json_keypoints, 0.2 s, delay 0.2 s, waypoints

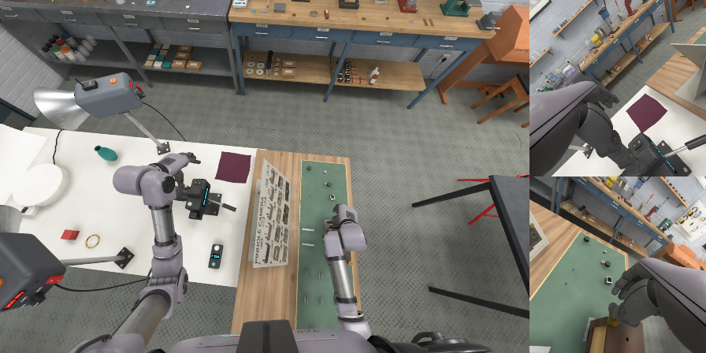R 331 -330 128, 3 0 -100, 90 -44 2, 16, tips 16 36 122, 22 66 125, 5 67 126, -11 40 66, -27 37 60. L 484 269 321, 1 0 -100, -94 34 -1, 96, tips 15 12 123, 26 -105 124, 5 -106 125, -16 -106 122, -40 -102 103. Base. Head -3 69. Camera 217 -3 940, 37 -2 -93, -5 -100 0
{"right": {"points": [327.6, -330.1, 248.1, 314.6, -322.0, 127.8, 346.7, -337.9, 128.5], "thumb": [16.3, 35.6, 121.9], "index": [22.2, 66.4, 125.5], "middle": [5.0, 66.7, 125.6], "ring": [-11.3, 40.1, 66.0], "little": [-27.0, 37.4, 59.9]}, "left": {"points": [483.4, 268.9, 440.6, 429.7, 288.7, 320.3, 538.7, 249.0, 321.0], "thumb": [15.0, 12.0, 123.1], "index": [25.9, -105.4, 124.4], "middle": [5.0, -106.2, 125.3], "ring": [-16.1, -106.3, 121.7], "little": [-39.7, -102.0, 103.2]}, "base": [0.0, 0.0, 0.000], "head": [-0.050, 1.200]}

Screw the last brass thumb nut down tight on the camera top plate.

{"right": {"points": [319.4, -329.0, 230.3, 286.3, -312.0, 110.2, 353.9, -345.3, 110.5], "thumb": [8.3, -4.4, 123.9], "index": [21.7, 66.6, 125.5], "middle": [5.0, 67.1, 125.9], "ring": [-11.5, 40.3, 65.5], "little": [-27.3, 37.7, 59.6]}, "left": {"points": [481.0, 271.2, 439.4, 426.2, 290.3, 319.4, 535.4, 251.3, 319.3]}, "base": [-0.6, -0.1, 0.000], "head": [-0.060, 1.198]}
